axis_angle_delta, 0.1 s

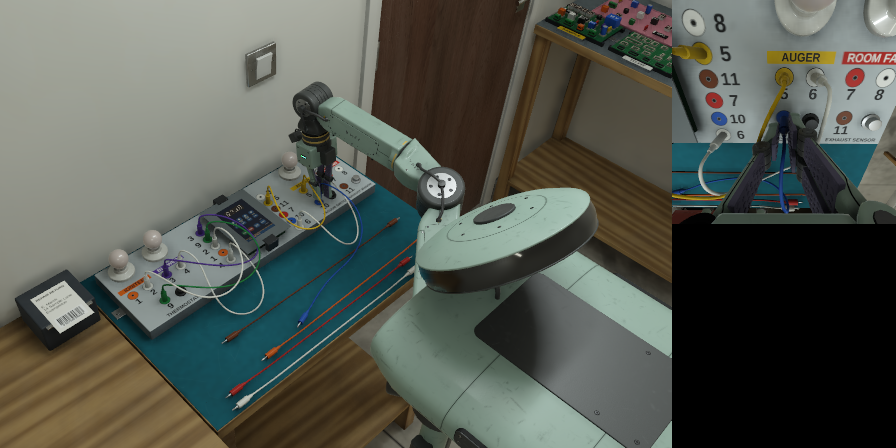R 752 -259 929, -14 0 -99, 0 -100 0, 11. Base. Camera -166 676 2112, 48 -52 -70, -70 -71 5

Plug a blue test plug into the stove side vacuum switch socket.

position: 0.0 0.0 -1.4; rotation: 0.19 0.97 0.12 0.1; gripper: 0.6
base: 0.0 0.0 0.0
